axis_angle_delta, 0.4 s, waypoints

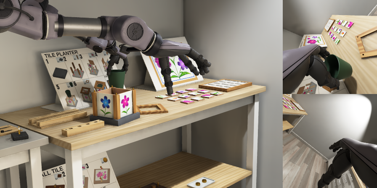R 299 -290 273, 39 -7 -92, 86 39 34, 96, tips 15 -12 123, 26 105 124, 5 106 125, -16 106 122, -40 102 103. L 274 583 169, -16 29 -94, -88 -48 0, 77, tips 15 -3 125, 25 -94 126, 5 -95 125, -12 -42 56, -28 -39 51. Base. Camera -108 -1420 494, 24 95 -21, 97 -25 -3

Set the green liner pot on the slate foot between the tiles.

right position: 0.0 0.0 0.0; rotation: -0.88 -0.27 -0.38 0.1; thumb: 0.0 0.0 0.0; index: 0.0 0.0 0.0; middle: 0.0 0.0 0.0; ring: 0.0 0.0 0.0; little: 0.0 0.0 0.0
left position: -3.0 -13.8 7.6; rotation: -0.01 0.01 -1.00 18.3; gripper: 6.2; thumb: 0.1 -1.8 0.0; index: -0.1 0.9 0.1; middle: 0.0 0.9 0.0; ring: 0.0 0.1 0.1; little: 0.0 0.0 0.0
base: 0.0 0.0 0.0
